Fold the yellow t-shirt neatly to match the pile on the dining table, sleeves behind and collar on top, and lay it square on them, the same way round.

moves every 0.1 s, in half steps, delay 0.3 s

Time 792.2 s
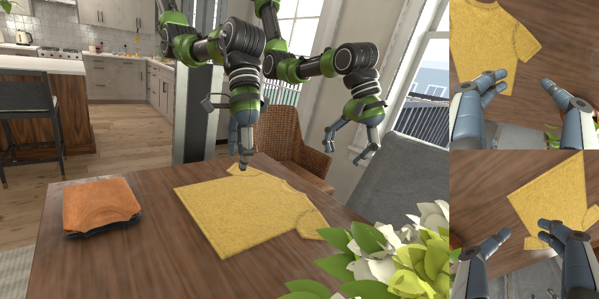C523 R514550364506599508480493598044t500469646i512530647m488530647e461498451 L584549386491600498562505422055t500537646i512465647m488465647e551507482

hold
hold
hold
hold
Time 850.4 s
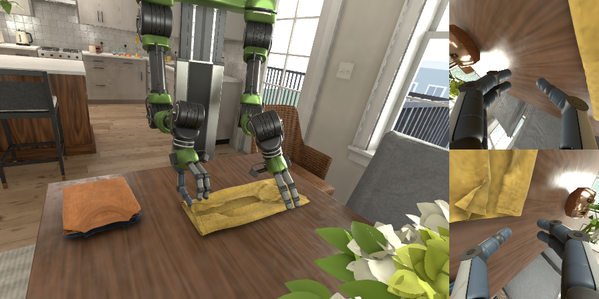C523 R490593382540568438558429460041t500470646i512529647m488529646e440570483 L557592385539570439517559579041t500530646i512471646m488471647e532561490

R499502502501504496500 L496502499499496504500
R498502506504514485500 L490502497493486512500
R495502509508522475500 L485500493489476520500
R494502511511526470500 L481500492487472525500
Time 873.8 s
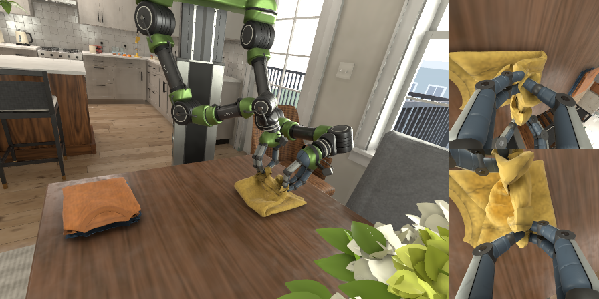C523 R546593435486592464411472463000t500493641i512510645m488510645e465564488 L562593412451586486427451453000t500506641i512493644m488493644e556564501

R515522513496498505500i500479490 L515522513498500506500
R515522513496498505500 L515522510496500505500
R514520511 L515520510496500505500
R512518510497500503500m500478489 L514518509
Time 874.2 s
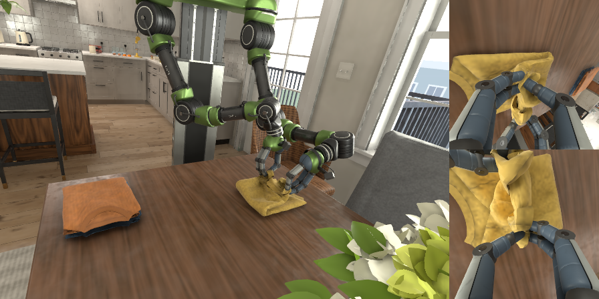C523 R549597437483591462412469464000t500493641i512510645m488510645e467563489 L565597414449584484428448455000t500506641i512493644m488493644e557564502

R509512508 L508512506
R503508505499500502500i500479489
L500502503
hold
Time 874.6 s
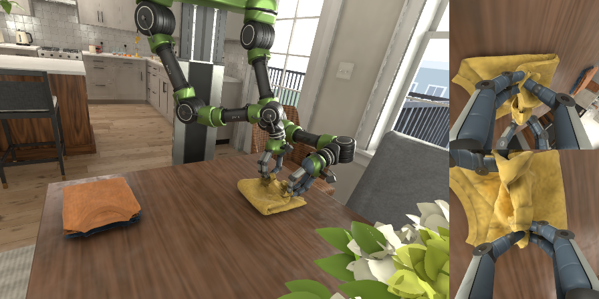C523 R552601439481590460413466464000t500493641i512509645m488510645e469562489 L568600415446582482430444456000t500506641i512493644m488493644e558564503

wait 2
R497500500t500520489i500482491m500481491 L496500499t500480489i500517492m500516493
R494498501t500508496i500492496m500491496 L494498498t500492497i500506497m500506498
R491498498t500493502i500505500m500504500 L493496496t500508503i500493501m500493502
R491498498t500488504i500508501m500508501 L493496496t500512504i500490502m500491502
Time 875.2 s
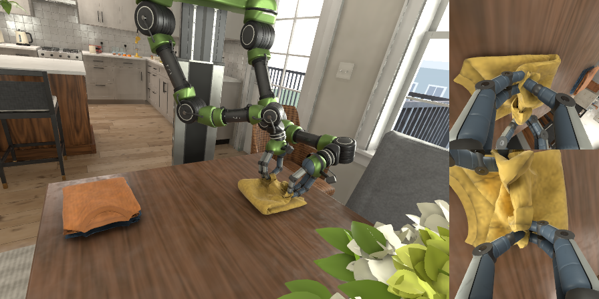C523 R552601439480590460413465464000t500493641i512509645m488510645e470562490 L568601416446582482430445456000t500506641i512493644m488493644e559564503

R491498498t500483504i500513501m500513501 L493496496t500518504i500484502m500485502
R491498498t500489503i500508502m500508502 L493496496t500509502i500492501m500492501
R491498498t500492501i500508501m500508501 L493496496t500508501i500492501m500491501
R491498498 L493496496t500503500m500496500
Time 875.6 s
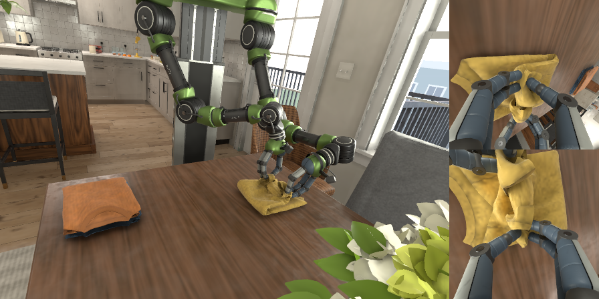C523 R551601439480590460413465464009t500487643i512513645m488513645e469562490 L567600415446582482430445456007t500512644i512488645m488488645e558564503

R491498498t500495500i500505500m500506500 L491496498t500506500i500494500m500494500
R491498498t500498500m500503500 L491496498t500503500i500497500m500497500
R491498498t500495500i500505500m500505500 L491496498t500506500i500494500m500494500
R491498498t500497500i500503500m500503500 L493496496t500503500i500497500m500497500
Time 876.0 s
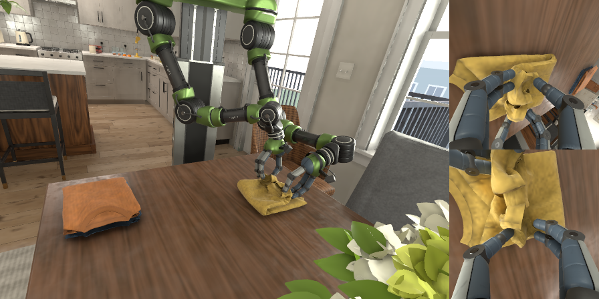C523 R550600438480590460413465464033t500474646i512524647m488524647e468562490 L566599414446582482430445456031t500524646i512477647m488476647e558564502

R491498498t500495500i500506500m500506500 L494496498t500506500i500494500m500494500
R491498498t500497500i500503500m500503500 L494496498t500503500i500497500m500497500
R491498498t500494500i500506500m500506500 L493496496t500506500i500494500m500494500
R491498498t500497500i500503500m500503500 L493496496t500503500i500497500m500497500
